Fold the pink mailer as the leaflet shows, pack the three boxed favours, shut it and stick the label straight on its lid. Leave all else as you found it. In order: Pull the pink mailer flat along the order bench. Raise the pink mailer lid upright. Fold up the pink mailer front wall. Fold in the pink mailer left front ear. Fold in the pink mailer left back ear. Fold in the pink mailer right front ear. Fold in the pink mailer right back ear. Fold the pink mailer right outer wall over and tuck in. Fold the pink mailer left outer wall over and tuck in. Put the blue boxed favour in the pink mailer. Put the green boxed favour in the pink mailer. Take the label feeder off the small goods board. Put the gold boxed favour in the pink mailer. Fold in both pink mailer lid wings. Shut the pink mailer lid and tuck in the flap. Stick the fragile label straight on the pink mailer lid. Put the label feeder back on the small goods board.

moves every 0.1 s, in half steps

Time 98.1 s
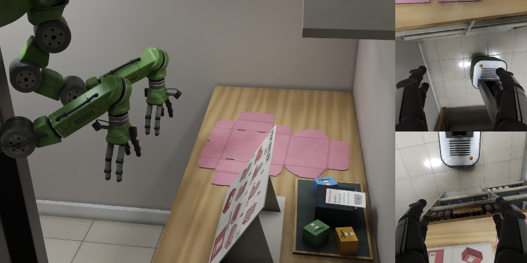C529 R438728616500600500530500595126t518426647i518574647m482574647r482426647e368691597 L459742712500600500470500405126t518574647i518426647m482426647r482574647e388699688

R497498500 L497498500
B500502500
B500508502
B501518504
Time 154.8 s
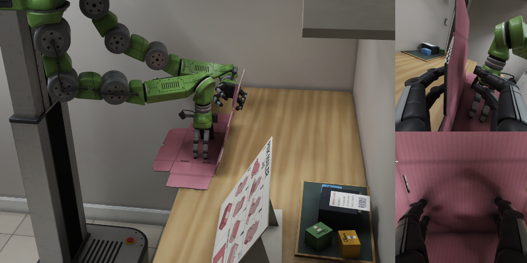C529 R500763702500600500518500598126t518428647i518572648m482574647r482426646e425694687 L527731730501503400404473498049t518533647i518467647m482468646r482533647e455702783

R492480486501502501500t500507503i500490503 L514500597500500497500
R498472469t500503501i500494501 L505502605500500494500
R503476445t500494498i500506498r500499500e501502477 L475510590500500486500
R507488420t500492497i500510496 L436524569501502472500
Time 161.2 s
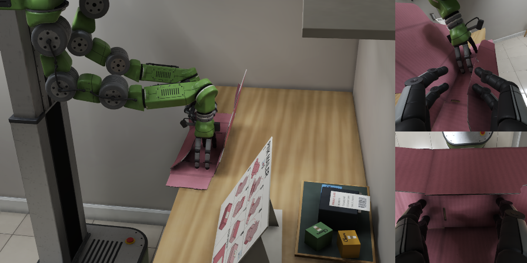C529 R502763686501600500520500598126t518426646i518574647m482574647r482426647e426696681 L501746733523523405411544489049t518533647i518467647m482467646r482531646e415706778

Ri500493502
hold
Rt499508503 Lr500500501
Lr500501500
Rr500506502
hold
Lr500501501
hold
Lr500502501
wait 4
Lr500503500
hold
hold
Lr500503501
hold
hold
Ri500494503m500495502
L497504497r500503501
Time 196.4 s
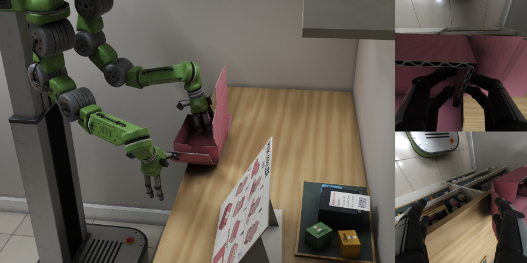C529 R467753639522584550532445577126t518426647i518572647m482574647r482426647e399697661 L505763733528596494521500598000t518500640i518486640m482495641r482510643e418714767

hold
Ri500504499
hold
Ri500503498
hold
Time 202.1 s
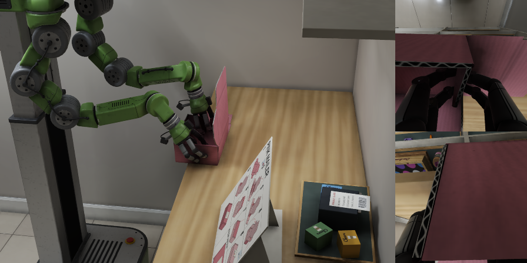C529 R499758678563577487521499598025t518481645i518521645m482514645r482482645e382713678 L505763733528596493521501598000t518500640i518486640m482495641r482510643e418713767

R506528495496500490500
R506534495
R506536495
hold
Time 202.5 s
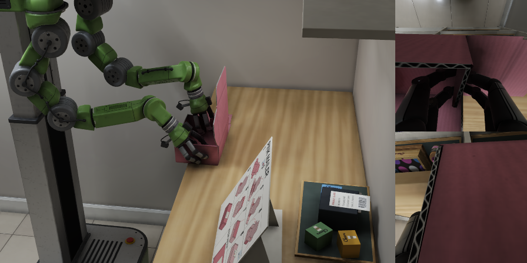C529 R500759678569571486521499598025t518480645i518521645m482513644r482481645e381714678 L505763733529596493520501598000t518500640i518486640m482495641r482510643e418713767

hold
hold
R502524493t500511496i500480493m500483493r500520492
R502518493t500512496i500478493m500482493r500521492
R503514492t500513495i500477492m500481492r500522491
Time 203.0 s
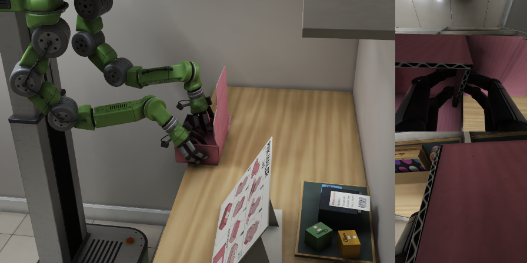C529 R500760678568572486521499598024t518480645i518520645m482513644r482481645e381714678 L505763733528596493520501598000t518499640i518486640m482495641r482510643e418714767

R502512493499500501500t500513495i500476491m500480491r500523491
Rt500514494i500476490m500479490r500524490
R503512494t500515494i500475490m500478490r500525489
Ri500474489m500477489r500526488
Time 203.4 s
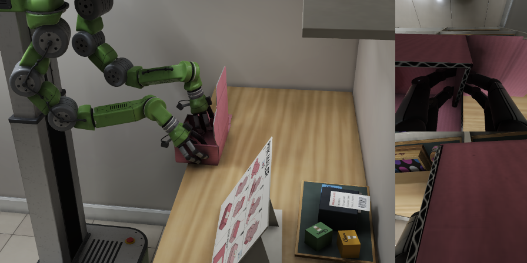C529 R500759678568572486521499598022t518481645i518519644m482512644r482481645e381714678 L505763733528596493520501598000t518499640i518486640m482495641r482510643e418714767

Rt500516493i500475489r500527487
Rt500516493i500476489m500477488r500528487
Rt500517492i500476489m500477488r500529486
Rt500518492i500476488m500476487r500530485
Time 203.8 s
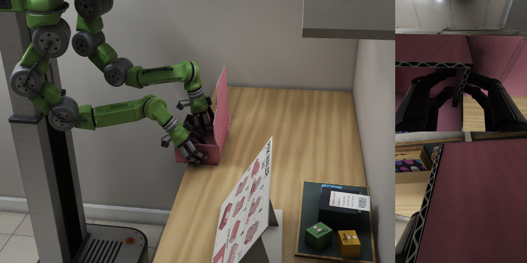C529 R500760678568572485522500598016t518482644i518514644m482509643r482483644e381714678 L505763733528596493520501598000t518499640i518486640m482495641r482510643e418713767

hold
R503514497t500518491i500477488m500476486r500530484
R501522499t500515493i500482491m500479489r500527487
R501530499t500511496i500489495m500485494r500521491
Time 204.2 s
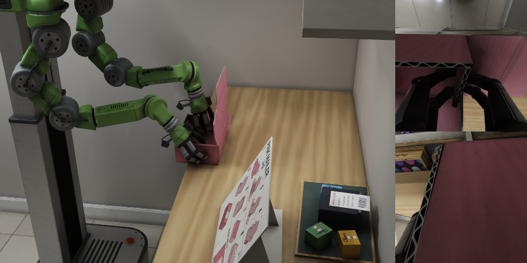C529 R500760678567572484522501597012t518483644i518511643m482508642r482484644e382714678 L505763733528596493520501598000t518499640i518486640m482495641r482510643e418713767

R500538497t500507497i500490495m500489495r500516493
R500544497t500505498i500493497m500492497r500513495
R500544497t500504498i500496498m500494498r500511496
Rt500503499i500497499m500496499r500510497
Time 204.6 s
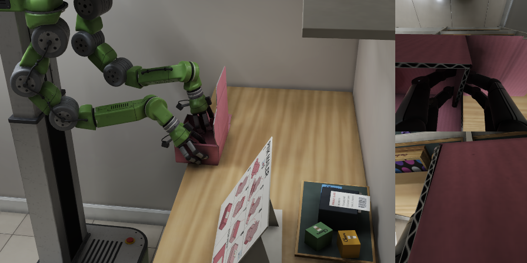C529 R500760678567572484523501597013t518482644i518511643m482508642r482482644e382714678 L505763733529596493520501598000t518499640i518486640m482495641r482510643e418713767

Rt500503500i500499500m500497500r500509498
Rt500502500m500498500r500508498
Ri500499500
Ri500500501r500508498
R500538494t500502499i500501501m500499500
R500528494r500507498
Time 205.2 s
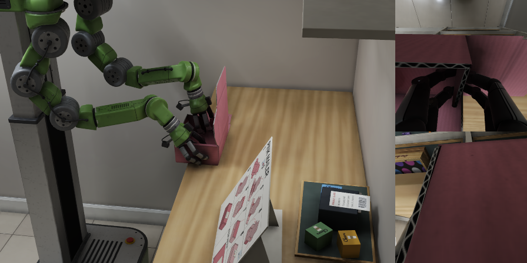C529 R500760678567573484523501597014t518481645i518511642m482509643r482482645e383714678 L505763733529596493520501598000t518499640i518486640m482495641r482510643e418714767

R500518494
R502508496
R502500496
R502498496
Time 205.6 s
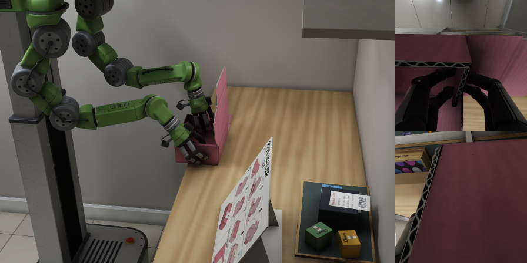C529 R500760678566573484523501597016t518481645i518512644m482510644r482482645e382714678 L505763733528596493520501598000t518499640i518486640m482495641r482510643e418714767

Ri500499499 L497526500502500496500
R501498499t500501500i500498499m500497499 L497526500502500493500
L497524500500500492500
Rr500506499 L497524500499500490500
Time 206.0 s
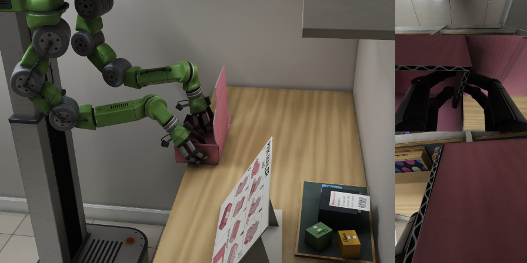C529 R500760678567572484522501598016t518481645i518513643m482510644r482482645e381714678 L505762733531595493521500598000t518499640i518485640m482495641r482510643e416714768

L497524500499498490500
hold
R503502497r500506498
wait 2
R503506497t500504498i500494497m500492496r500510496
R503508497t500514494i500480490m500479488r500525488
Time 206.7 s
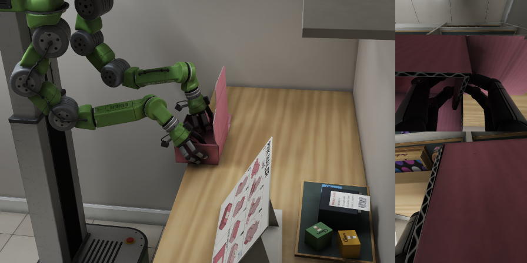C529 R500760678567572485522500598015t518481645i518512643m482509644r482483645e381714678 L505762733534594492520500598000t518499639i518485640m482495641r482510643e415715768

R503510497t500525487i500467478m500466476r500538476
Rt500525487i500467478m500466476r500539475
Ri500475483m500470478
Ri500478486m500472480 L500526500500500497500
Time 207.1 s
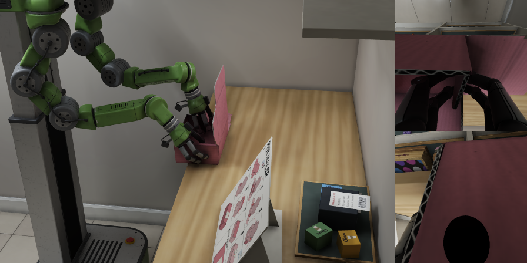C529 R500760677567572483523501597003t518485643i518504639m482504641r482486644e382714678 L505762733534594492520500598000t518499640i518485640m482495641r482510643e414715768

R501510501
hold
hold
R501520501t500517492i500485492m500477486r500530483
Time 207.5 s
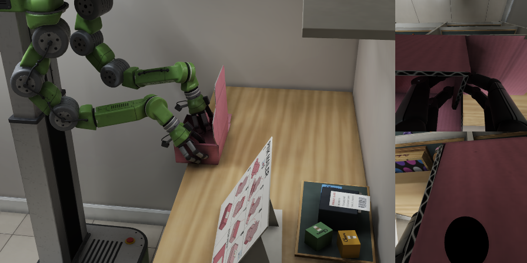C529 R500760677567572483523501597003t518485643i518504640m482504641r482486644e382714678 L505762733534594492521501598000t518499639i518485640m482495641r482510643e414715768

R501530501t500511495i500493497m500485492r500522489
R500540500t500507497i500498500m500490495r500517492
R500550500t500505499i500499500m500493497r500513495
R500550500t501504499i500501501m500496498r500511496
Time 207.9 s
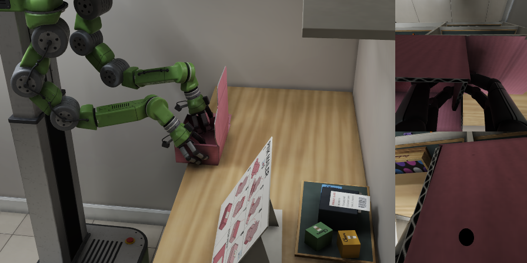C529 R500761678566573482524502597006t518483644i518504640m482504641r482484644e383714678 L505762733534594492521501598000t518499639i518485640m482495641r482510643e414715768

Rt501503499i500503501m500498499r500510497
Rt501502499i500504502m500499500r500509498
Ri500506503m500501501r500508498
Rt500501500r500507498
Ri500507503m500501500
Rm500501500r500506498 Lt500496499i500504501m500508496r500490496
Ri500508504 Lt500499500i500502501m500503499r500497499
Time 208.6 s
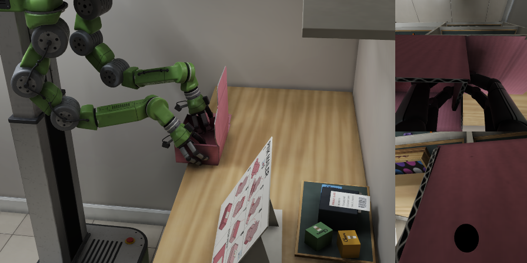C529 R500761678566573482524502597007t518482644i518505640m482506642r482483644e383714678 L505762733534594492520501598000t518499639i518485640m482495641r482510643e415715768

Rt501501500m500501500 Lt500501500i500500501m500499500r500501500
Rt501504500i500504504m500498500r500510498 Lt500502500i500499500m500499500r500501500
Lt500502501i500498501m500498500r500502500
Lt500503502i500497502m500498500r500502500
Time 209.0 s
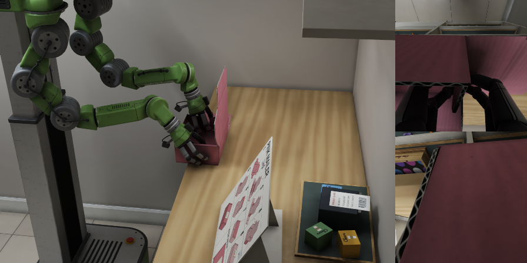C529 R500761678566573483524502597007t518482644i518505640m482506643r482483645e383714678 L505763733535593492520501598000t518499638i518485639m482493641r482512644e414715768

Rr500509498 Lt500511504i500491504m500493501r500506500
Lt500527507i500479507m500484504r500514502
Lt501541508i500466508m500477505r500520503
Lt501551506i500452506m500475503r500522502
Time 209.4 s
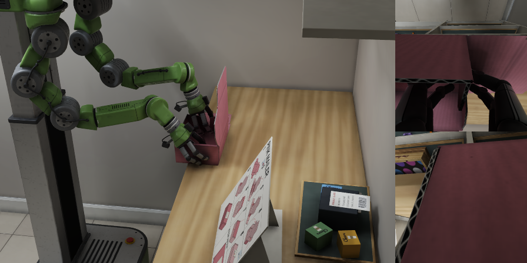C529 R500761678566573483524502597007t518482645i518505640m482505643r482483645e383714678 L505762732536593492520501598027t518519642i518476642m482475646r482528646e414715768

Lt501556502i500443501m500476502r500522501
Lt501551496i500439493m500478500r500520500
Lt501540492i500442488m500479500r500520500
Lt500507501i500446486m500480500r500519500
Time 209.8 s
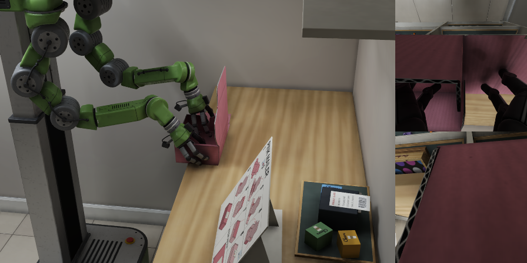C529 R500761678567573483523502597007t518482645i518505640m482505643r482483645e383714678 L504763733535593491521502598126t519578639i518416640m482448647r482553647e414715769

Lt499495506i500470486m500481500r500519500
Lt500496507i500508507m500482500r500518500
Lt500493507i500522513m500487499
Lt500493505i500523513
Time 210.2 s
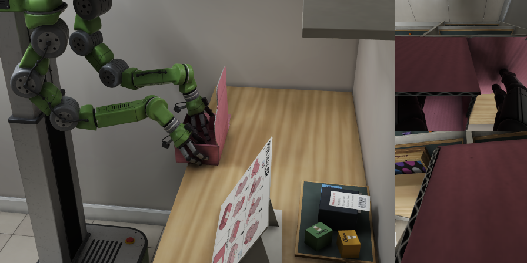C529 R500761678567573483523501597007t518482645i518505640m482506643r482483645e383714678 L504763732536593495519498598126t518580644i518411639m482427646r482574647e414715768

Lt500489505i500520510m500498500r500501500
Lt500488505i500519509
Lt500487506i500521509
Lt501487505i500522509
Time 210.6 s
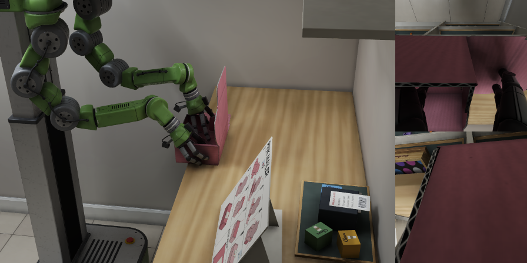C529 R500761678567573483524502597007t518482645i518505640m482506643r482483645e383714678 L504762733536593494519499598126t518578645i518416642m482426647r482574647e414715768

L504522502t501486505i500523509
L507508502t501485505i500524509
L508486503499502501500i500525509
L508454503t500486504i500524507
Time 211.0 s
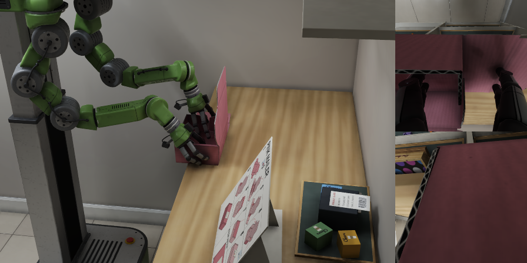C529 R500761678567573483523502597007t518482645i518505640m482505643r482483646e383714678 L504760734534594493520500598122t519573648i518435650m482426647r482574647e414715768

L511424500500502500500
L513406502501502501500t499495501i500495498
L514410509t500507498i500485496
L524432535500500500500t500510497i500484496
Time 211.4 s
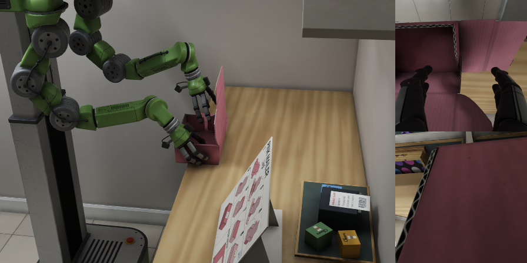C529 R500761678567572484522501597007t518482644i518505640m482506643r482484645e382714678 L506741736535594493521500598119t519568649i518433649m482426647r482574647e418709767

L538456563500500497500i500490497
L548472586499500496500
L551480592499500493500t500502499
L554486578499500493500
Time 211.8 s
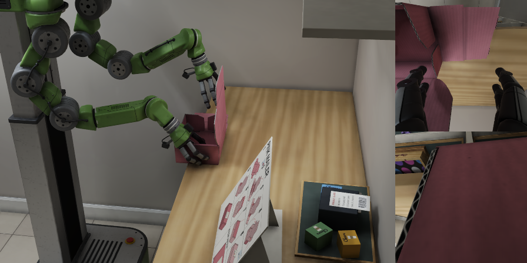C529 R500761678567572484522501598008t518482644i518505640m482506643r482484645e382714678 L514735754538592491521500598126t519574647i518426647m482426647r482574647e421707771

L555492555500500494500
L559496527
L562498508m500501500
L561500498
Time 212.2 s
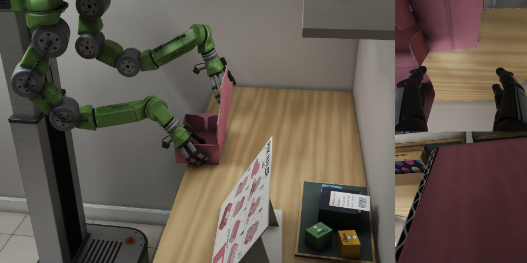C529 R500761678567572484522501597007t518482644i518505640m482506643r482484645e382714678 L526733759540591491522500598126t519574646i518426647m482425646r482574647e429705772

L554500496m500502501
L534502495m500502501
hold
L507504496
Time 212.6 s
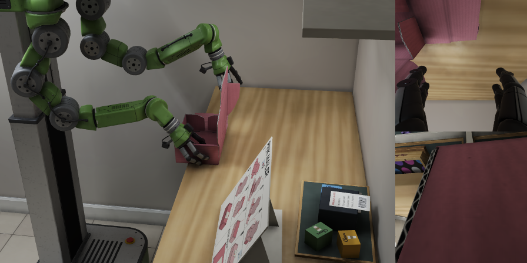C529 R500761678567572484522501597007t518482644i518505640m482506643r482484645e382714678 L531733759540591491522500598126t519574646i518426647m482427647r482574647e435703771

hold
L503504497
L493508501
L460518516
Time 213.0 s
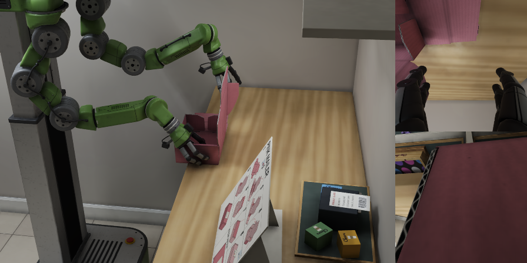C529 R500761678567572484522501597007t518482644i518505640m482506643r482484645e382714678 L529733760540591491521500598126t519574646i518426647m482428647r482574647e434704772

L431526526m500499499
L446520521
L480510505
Lm500499500
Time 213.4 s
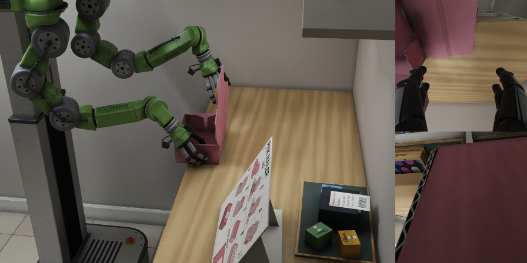C529 R500761678567572484522501598008t518482644i518505640m482506643r482484645e382714678 L519736764541591491521500598126t519574646i518426647m482427646r482574647e424708773

hold
hold
hold
L506504497
L509506497
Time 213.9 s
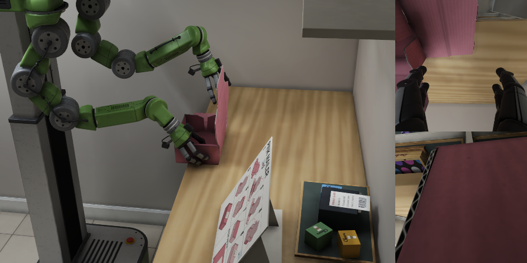C529 R500761678567572484522501598008t518482644i518505640m482506643r482484645e382714678 L519736764540591491521500598126t519574646i518426647m482426647r482574647e424708773

L510508496
hold
L506504497
hold
R499542496t500503500i500503503m500499500r500506498 L501506501500498503500
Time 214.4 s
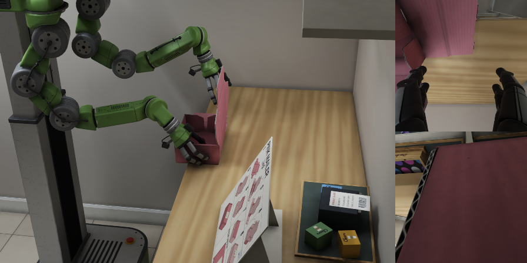C529 R500761678567572484522501598008t518482644i518505640m482506643r482484645e382714678 L520737764540591491521500598126t519574646i518426647m482426647r482574647e424708773

R499534496501494499500t500501500i500501501r500502499 L482520528494494511500
R500522494501492499500t500499500i500501500m500501500r500499500 L460536560487490521500
R500510494503490497500t500498500r500499500 L447544575482488525500
R500498494503490497500t500497500i500502501m500503500r500499500 L444544578484486526500
